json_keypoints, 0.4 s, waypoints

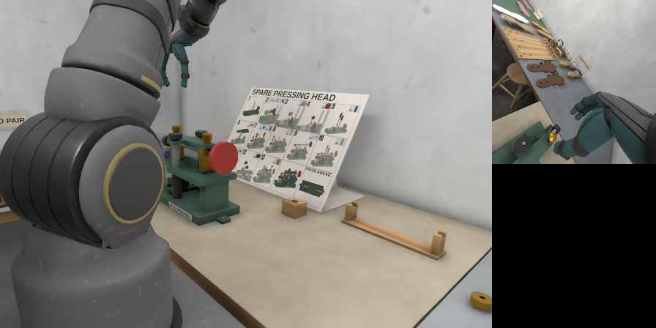R 351 391 1102, 1 0 -100, -26 97 0, 50, tips 13 8 104, 18 70 105, 3 70 105. Base. Camera -16 -294 1117, 63 73 -25, 76 -64 3
{"arm": {"points": [350.2, 391.3, 1222.5, 360.2, 357.6, 1102.5, 341.8, 425.1, 1102.4], "thumb": [13.2, 7.7, 104.3], "index": [18.0, 70.3, 105.1], "middle": [3.0, 70.1, 105.3]}, "base": [0.0, 0.0, 0.000]}

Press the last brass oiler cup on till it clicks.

{"done": true}
